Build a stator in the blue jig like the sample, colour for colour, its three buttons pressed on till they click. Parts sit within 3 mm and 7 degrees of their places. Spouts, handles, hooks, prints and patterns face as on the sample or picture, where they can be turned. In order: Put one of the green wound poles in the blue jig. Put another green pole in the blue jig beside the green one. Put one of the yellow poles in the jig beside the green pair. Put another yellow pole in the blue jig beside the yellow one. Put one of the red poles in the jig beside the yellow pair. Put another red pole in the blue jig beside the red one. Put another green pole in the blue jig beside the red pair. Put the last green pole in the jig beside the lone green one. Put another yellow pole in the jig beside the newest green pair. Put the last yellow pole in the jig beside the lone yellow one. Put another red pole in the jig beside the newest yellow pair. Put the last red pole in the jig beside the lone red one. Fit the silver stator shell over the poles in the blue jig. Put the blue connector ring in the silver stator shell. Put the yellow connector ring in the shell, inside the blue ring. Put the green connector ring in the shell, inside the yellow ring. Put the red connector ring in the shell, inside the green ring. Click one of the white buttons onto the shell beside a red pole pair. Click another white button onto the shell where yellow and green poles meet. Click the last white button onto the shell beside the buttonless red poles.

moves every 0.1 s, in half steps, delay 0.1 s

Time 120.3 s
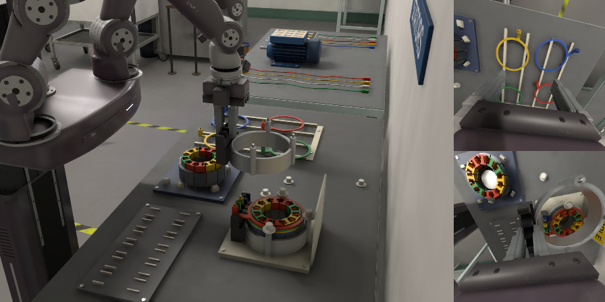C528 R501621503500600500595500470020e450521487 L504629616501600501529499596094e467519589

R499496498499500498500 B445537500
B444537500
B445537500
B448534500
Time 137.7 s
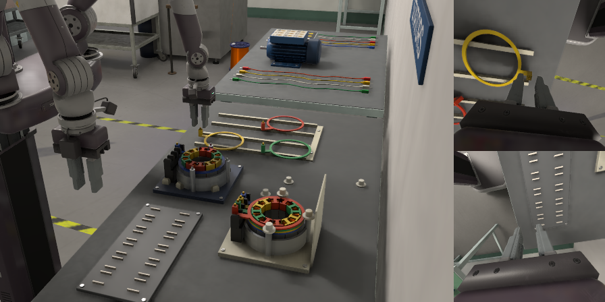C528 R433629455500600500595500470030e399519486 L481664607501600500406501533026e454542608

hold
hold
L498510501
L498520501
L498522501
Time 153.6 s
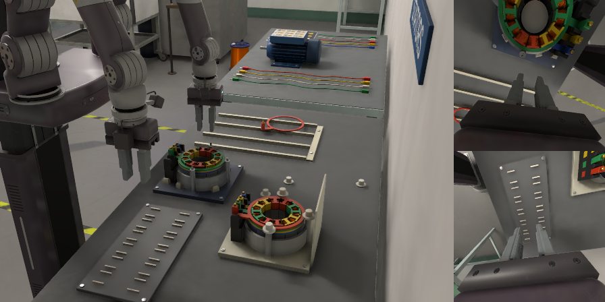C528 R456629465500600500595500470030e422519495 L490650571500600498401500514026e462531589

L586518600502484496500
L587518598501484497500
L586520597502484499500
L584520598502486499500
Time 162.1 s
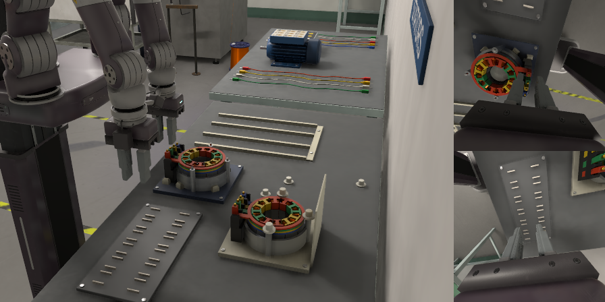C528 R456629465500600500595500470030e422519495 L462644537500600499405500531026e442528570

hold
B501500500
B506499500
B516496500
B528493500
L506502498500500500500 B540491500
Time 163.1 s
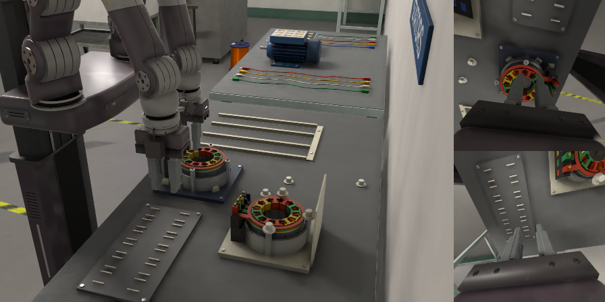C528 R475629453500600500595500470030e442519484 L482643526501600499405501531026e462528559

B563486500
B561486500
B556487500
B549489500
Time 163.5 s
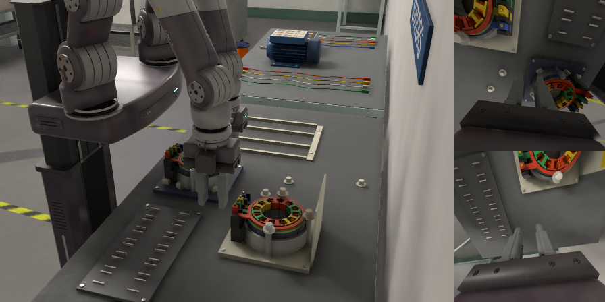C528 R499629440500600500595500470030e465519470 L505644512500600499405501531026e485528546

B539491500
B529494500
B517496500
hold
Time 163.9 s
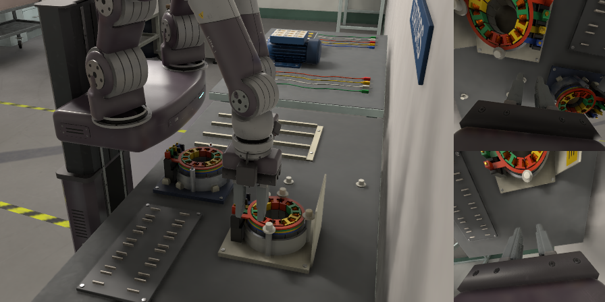C528 R515629431500600500595500470030e480519462 L521644503500600499405501531026e500528537

hold
hold
hold
hold
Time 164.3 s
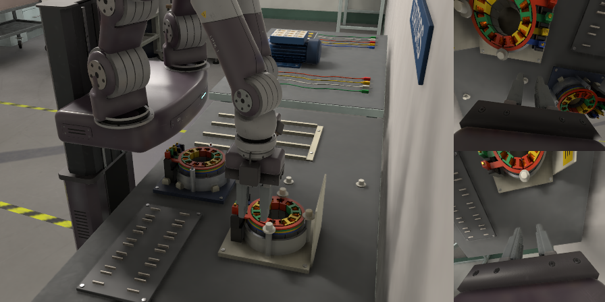C528 R515629431500600500595500470030e482519461 L521643503501600499405501531026e502528536

hold
hold
hold
hold
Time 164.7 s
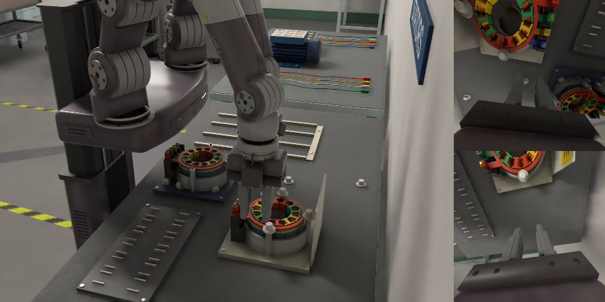C528 R516629430500600500595500470030e482519461 L522644503500600499405501531026e502528536

hold
L518504510500510500500
L540512517500522500500
L567520530500536500500
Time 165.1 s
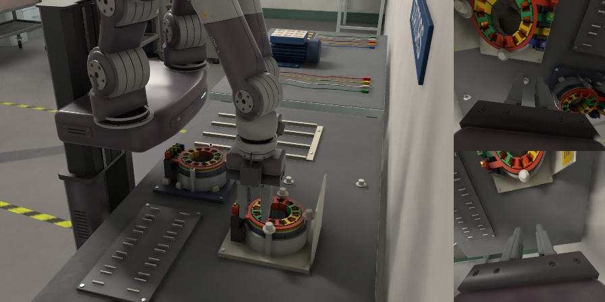C528 R515629430500600500595500470030e482519461 L523644503501600499406501533026e503528536

L590528540500550500500
L604532547500558500500
L610534548500560500500
L611532547499560498500
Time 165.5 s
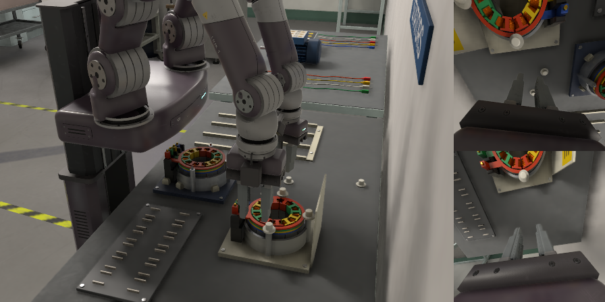C528 R516629430500600500595500470030e482519461 L541649510500600499421500562026e515534539

L611532547499560498500
L611532547501562497500
L610534548501562497500
L611534547501560497500
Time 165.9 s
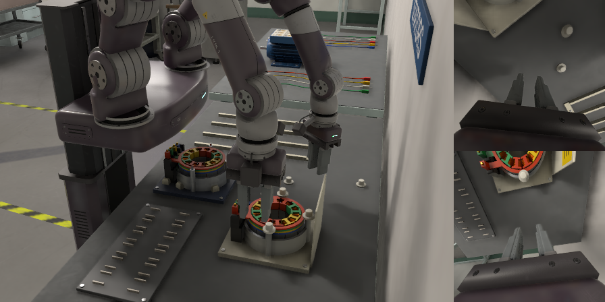C528 R516629430500600500595500470030e482519461 L564657520499600500455500589026e529544545

L610534546499560498500
L602534544498556497500
L589534538500548496500
L560530526501534497500
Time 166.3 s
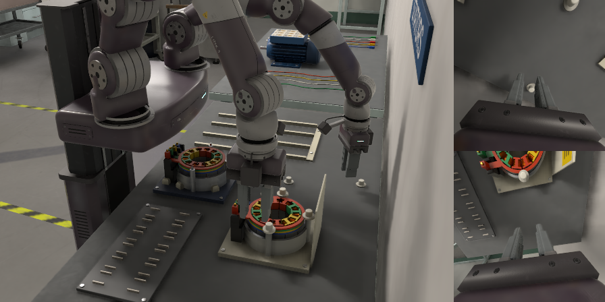C528 R516629430500600500595500470030e482519461 L587664529499600499495500600026e541559551

L533524514501518497500
L513512506
L501504502499502498500
hold
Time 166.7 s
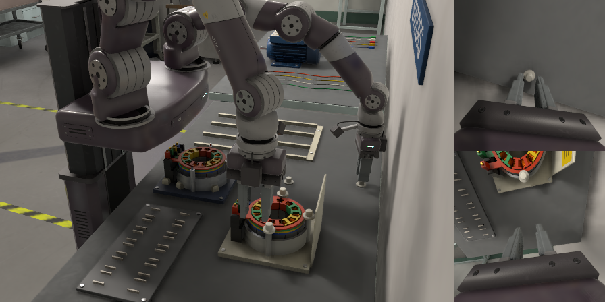C528 R516629430500600500595500470030e482519461 L596669533500600500512500599026e545568554

L498498501
hold
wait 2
L499498498
hold
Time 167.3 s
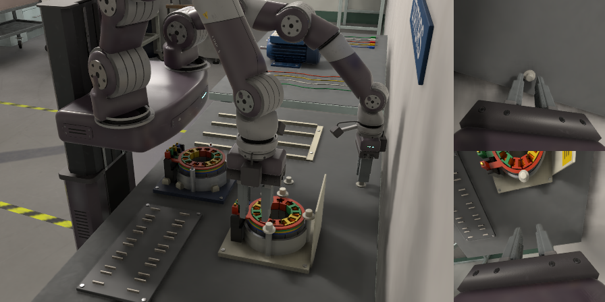C528 R516629430500600500595500470030e482519461 L596669533500600500512500599026e546568554

L498498501
hold
hold
L497508502
L497518502
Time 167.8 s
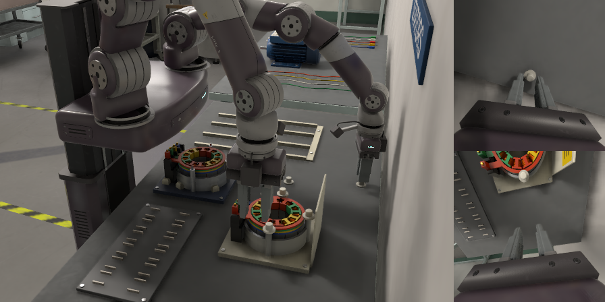C528 R516629430500600500595500470030e482519461 L596670532500600500512500599026e545568554

L496522505
L498518504501500497500
L497512502
hold
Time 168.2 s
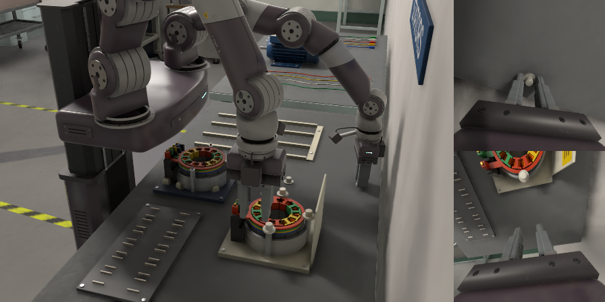C528 R516629430500600500595500470030e482519461 L595674533501600500512500599026e546571553

hold
hold
L499498503500500500474
hold
hold
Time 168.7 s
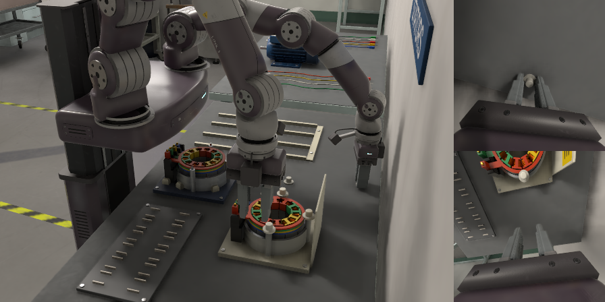C528 R516629430500600500595500470030e482519461 L595674533501600500512500599024e546572553

hold
L490488499500502500500
L481472496500504500500
L454460484500508500500
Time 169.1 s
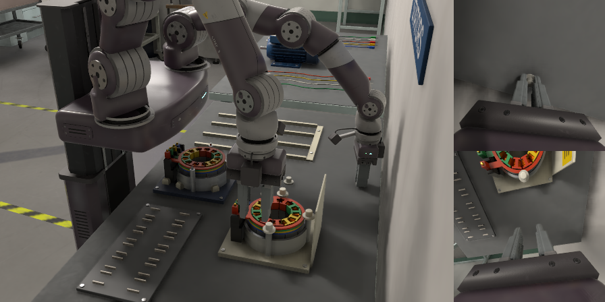C528 R516629430500600500595500470030e482519461 L595674533501600500512500599014e545571553

L417456470500516500500
L387456461500520500500
L376456456499522503500
L375458454499524503500
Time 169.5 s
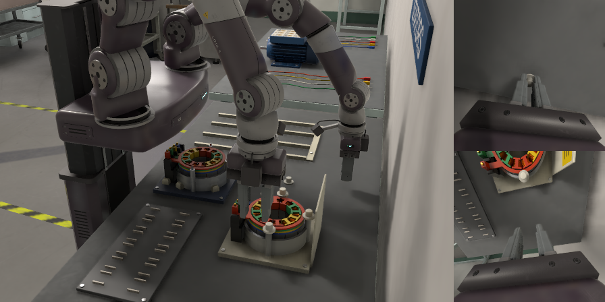C528 R516629430500600500595500470030e482519461 L580666527503600500522500598014e538556549

L376460456499524503500
L375462457499524503500
L375460457499524503500
L376460456501524502500
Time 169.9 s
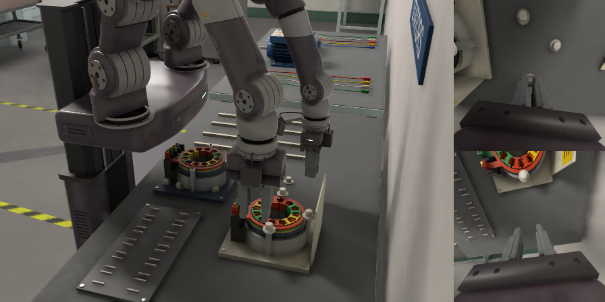C528 R516629430500600500595500470030e482519461 L555657517502600499538500592014e524542542

L375460454501524502500
L379462457499524503500
L390466462500522504500
L411472469499516503500
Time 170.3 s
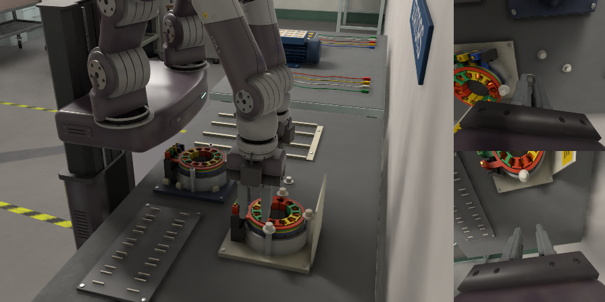C528 R515629430500600500595500470030e482519461 L529649508503600499554499584014e507532537

L438480478499512503500
L464488488
hold
L496498500
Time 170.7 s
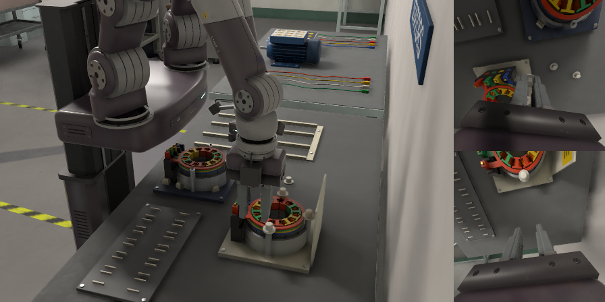C528 R515629430500600500595500470030e482519461 L515645503501600499561500579014e499528535

hold
hold
hold
hold
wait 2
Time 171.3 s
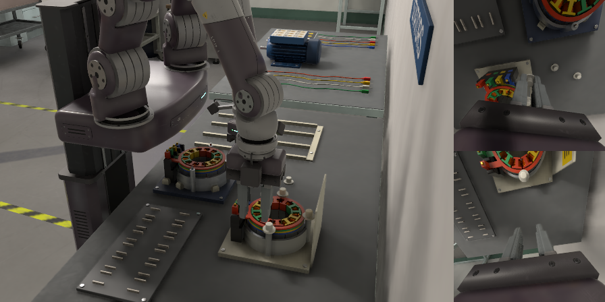C528 R516629430500600500595500470030e482519461 L515645502501600499561500579014e498528535

B496501500
B486503500
L496498505 B471506500
B457510499
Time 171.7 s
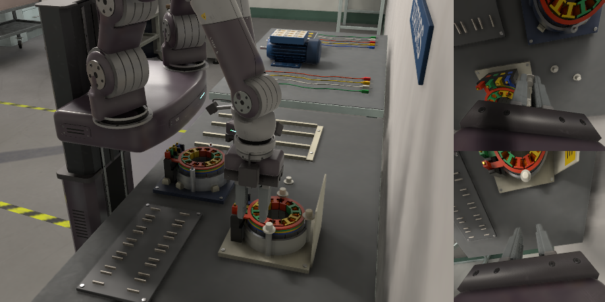C528 R513630431499600500595501470030e480519462 L513646504500600499561500579014e496528536

B447512499
B443513499
B444512500
B451511499
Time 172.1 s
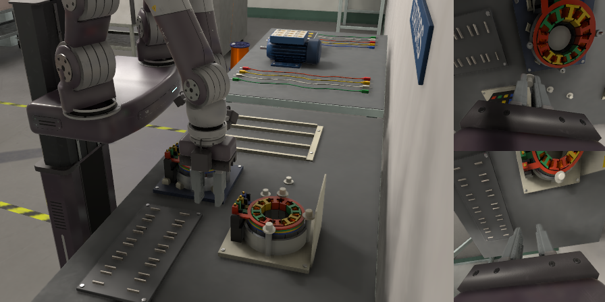C528 R491628444500600500595500470030e461519472 L491645516501600499561500579014e478528547

B463508499
B478505500
hold
hold
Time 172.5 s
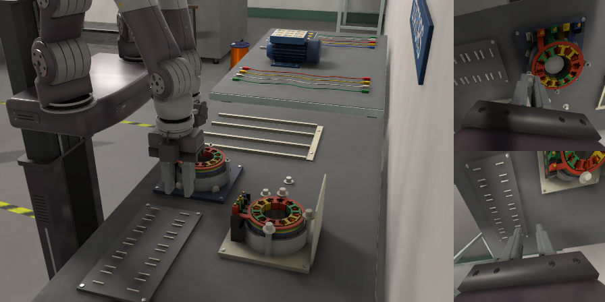C528 R479628450501600500595499470030e447519480 L479645523501600499561500579014e464528555

hold
hold
hold
hold
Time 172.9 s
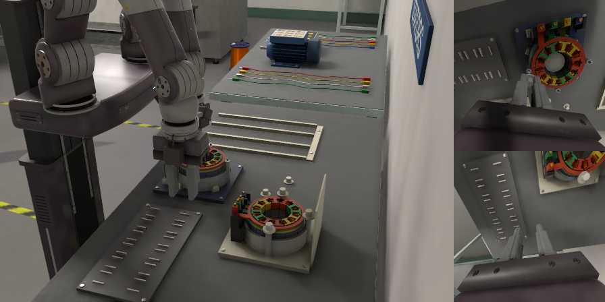C528 R481629449500600500595500470030e447519480 L481645522500600499561500579014e464528555

hold
hold
hold
hold
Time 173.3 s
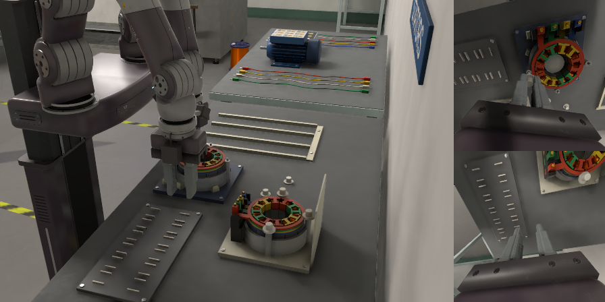C528 R481629450500600500595500470030e447519480 L480645522501600499561500579014e464528555

L498512501
L498526501
L498530501499502498500
L500524500
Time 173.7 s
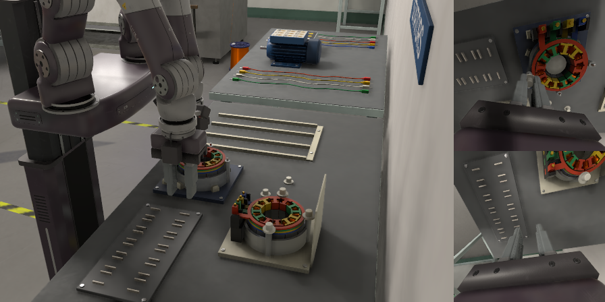C528 R480629450500600500595500470030e447519480 L480649522501600499561500579014e464530553

L499514503
hold
hold
hold
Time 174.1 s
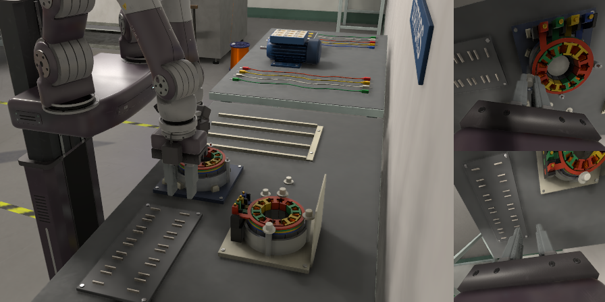C528 R481629450500600500595500470030e447519480 L480652522501600499562500579014e465533552

L498504501
L498510501501498502500
L497512502
L498510504
L499510503
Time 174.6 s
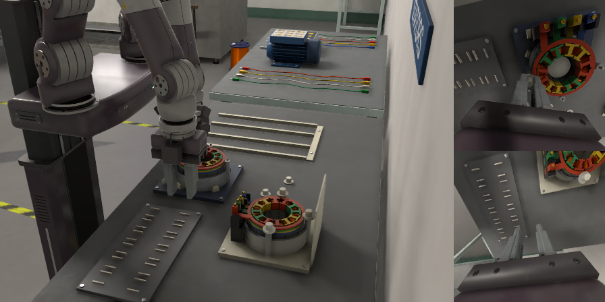C528 R481629450500600500595500470030e447519480 L480653522500600499561500579014e466534551

L499510503
hold
hold
hold
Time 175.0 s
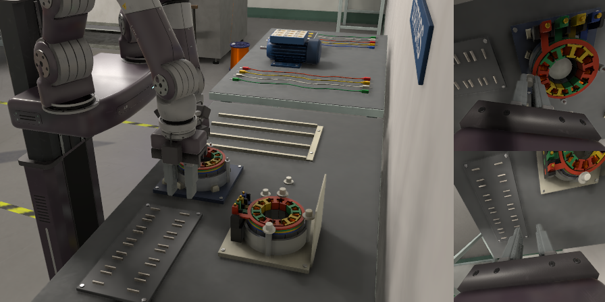C528 R481629450500600500595500470030e447519480 L480655522501600499561500579014e466536550

L498508501
L498516501
L498524504
L498530504
L498532504
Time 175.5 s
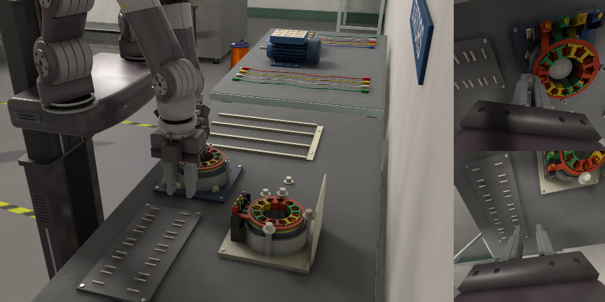C528 R480629450500600500595500470030e447519480 L480655521501600499561500579014e466536550

L498530504
L498522504
L498512504
L498502504
